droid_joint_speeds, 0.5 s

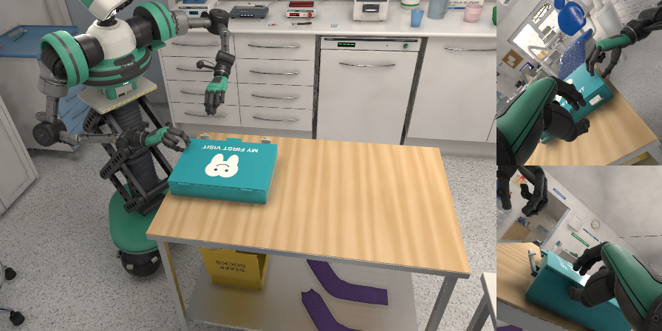R joints -10 24 -23 121 12 -3 2, 458 -42 875, 70 42 -57, 49 29 82, 28, tips 15 25 125, 23 69 125, 6 68 125, -10 40 66, -21 39 59. L joints 42 78 -50 126 103 -31 -36, 427 139 926, 18 -31 -93, -43 83 -36, 22, tips 15 -29 124, 24 -66 125, 7 -67 125, -10 -40 65, -21 -39 59. Torso joints 247. Base. Camera 1514 -757 1739, -56 55 -62, 73 68 -6

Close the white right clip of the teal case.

[0.01, -0.01, -0.02, -0.07, -0.01, 0.07, -0.01, 0.71, 0.000, 0.000, 0.000, 0.000, 0.000, 0.000, 0.000, 0.000, 0.000, 0.000, 0.000, 0.000, 0.000, 0.000, 0.000, -0.42, -0.28, 0.03, -0.20, 0.34, 0.35, -0.77, 0.89, 0.000, -0.006, 0.000, 0.000, 0.004, 0.000, 0.000, 0.006, 0.000, 0.000, 0.000, 0.002, 0.000, 0.000, 0.000, 0.000, 0.000, 0.000, 0.000]
